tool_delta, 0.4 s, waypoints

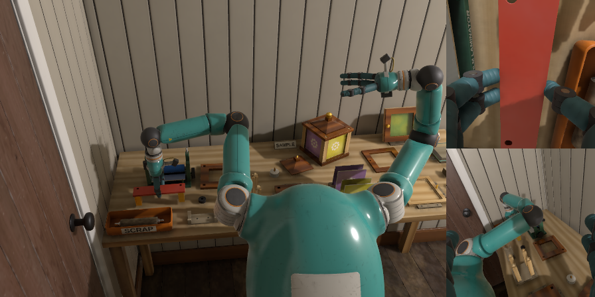R 359 584 1137, -96 19 21, 24 16 96, 126, tips 0 -75 146, 12 74 147, -12 74 147. L -266 1007 1166, 0 100 3, 9 3 -100, 40, tips 0 31 145, 12 -26 146, -12 -26 146. Base. Camera 1878, -2 58 81, 100 3 0

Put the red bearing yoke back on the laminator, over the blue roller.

R500500499 L514435414500500500485t500474491i500522493m500522494
